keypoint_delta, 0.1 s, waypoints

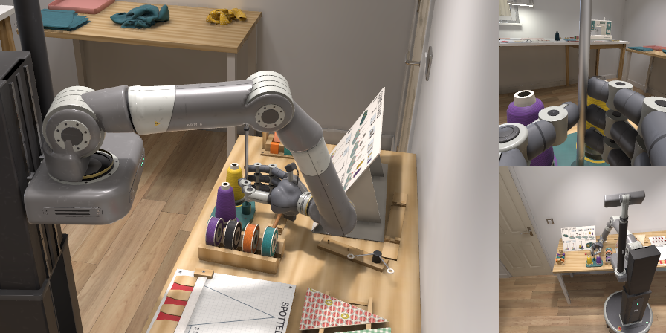R 7 889 1435, -79 3 61, 62 2 79, 3, tips 0 -15 175, 30 11 178, 0 12 178, -30 12 177. Base. Camera 1010, 1 51 86, 100 -1 0

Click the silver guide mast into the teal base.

R499509499503499505498499497t500531483i500484493m500483493r500484493 B500500500
